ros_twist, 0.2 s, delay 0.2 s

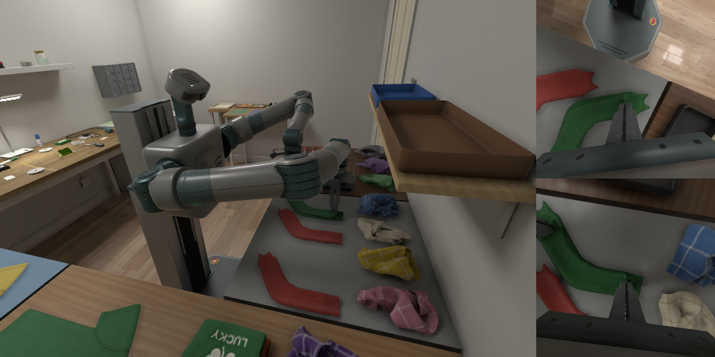R 578 96 789, 0 0 -100, 100 0 0, 3. L 398 194 789, 0 0 -100, -51 86 -1, 3. Camera 591 -768 1377, -27 85 -46, 96 28 -5

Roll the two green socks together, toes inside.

right_twist: {linear: {x: 0.000, y: 0.000, z: 0.000}, angular: {x: 0.00, y: 0.00, z: 0.00}}
right_gripper: {position: 0.002}
left_twist: {linear: {x: 0.000, y: 0.000, z: 0.000}, angular: {x: 0.00, y: 0.00, z: 0.00}}
left_gripper: {position: 0.001}
